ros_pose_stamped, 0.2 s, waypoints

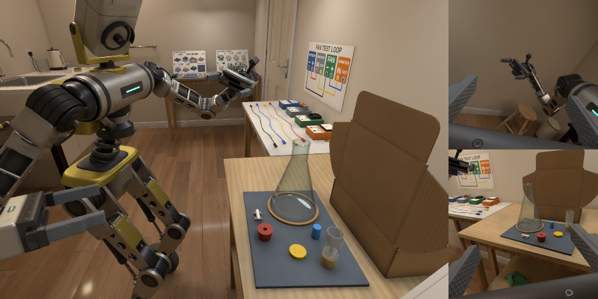R 258 -395 224, 72 69 -7, 69 -71 17, 110. L 390 69 334, -25 -97 6, -90 25 35, 110. Camera 555 -665 489, -20 87 -45, 98 22 -2
right_pose: {position: {x: 0.2582, y: -0.3947, z: 0.2240}, orientation: {x: -0.654, y: -0.327, z: -0.652, w: 0.200}}
right_gripper: {position: 0.1100}
left_pose: {position: {x: 0.3896, y: 0.0691, z: 0.3345}, orientation: {x: 0.509, y: -0.459, z: 0.338, w: 0.645}}
left_gripper: {position: 0.1100}

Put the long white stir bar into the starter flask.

right_pose: {position: {x: 0.2581, y: -0.3949, z: 0.2235}, orientation: {x: -0.654, y: -0.327, z: -0.652, w: 0.200}}
left_pose: {position: {x: 0.3962, y: 0.0435, z: 0.3534}, orientation: {x: 0.486, y: -0.433, z: 0.386, w: 0.654}}
